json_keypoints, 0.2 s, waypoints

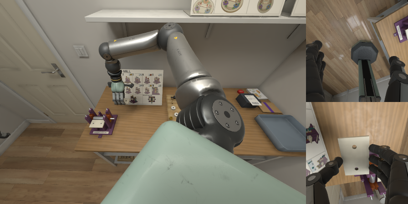R 547 -318 200, -8 11 -99, -57 81 13, 52, tips 0 -38 145, 23 31 147, 0 32 146, -23 31 146. L 595 192 372, 0 0 -100, 0 -100 0, 126, tips 0 76 145, 23 -74 147, 0 -74 147, -23 -74 147. Base. Head -54 48. Camera 103 -64 702, 39 -54 -75, -81 -59 0
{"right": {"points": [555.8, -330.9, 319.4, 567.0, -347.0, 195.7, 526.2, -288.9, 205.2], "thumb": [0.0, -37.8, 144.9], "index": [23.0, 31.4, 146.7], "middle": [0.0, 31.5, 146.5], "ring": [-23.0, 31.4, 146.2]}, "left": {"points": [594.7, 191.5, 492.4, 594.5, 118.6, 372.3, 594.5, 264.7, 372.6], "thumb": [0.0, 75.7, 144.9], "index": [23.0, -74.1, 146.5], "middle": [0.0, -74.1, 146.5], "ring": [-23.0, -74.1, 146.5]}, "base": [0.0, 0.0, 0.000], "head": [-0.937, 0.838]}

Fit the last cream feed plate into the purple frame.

{"right": {"points": [605.3, -300.6, 338.0, 611.4, -309.7, 215.2, 579.1, -263.7, 223.3], "thumb": [0.0, -30.3, 144.1], "index": [23.0, 27.8, 146.0], "middle": [0.0, 29.0, 145.9], "ring": [-23.0, 28.6, 146.1]}, "left": {"points": [594.8, 191.6, 492.5, 594.5, 118.6, 372.5, 594.5, 264.7, 372.6]}, "base": [-0.1, 0.0, 0.000]}
